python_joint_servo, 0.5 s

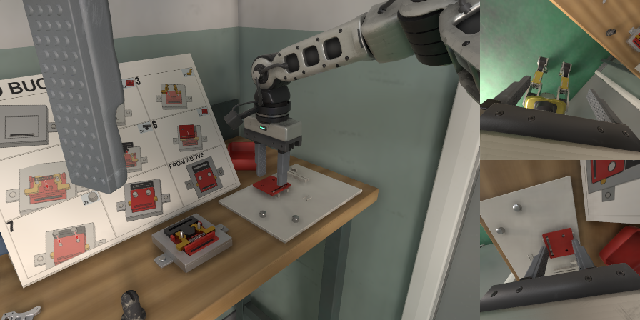R joints -50 115 18 63 -58 69 -88, 413 -595 40, 0 0 -100, 93 -36 0, 47. L joints 134 11 -85 96 -46 97 -90, 279 -23 320, 0 0 -100, 0 -100 0, 110. Torso joints 319. Camera 180 -6 369, 42 -80 -42, -89 -45 -3
right.servo_j([-0.866, 2.002, 0.309, 1.093, -1.015, 1.205, -1.533])
right.gripper.move(0.047)
left.servo_j([2.331, 0.200, -1.481, 1.679, -0.797, 1.696, -1.575])
left.gripper.move(0.110)
torso.move(0.319)

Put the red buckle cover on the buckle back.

right.servo_j([-0.883, 2.001, 0.309, 1.097, -1.013, 1.184, -1.524])
right.gripper.move(0.067)
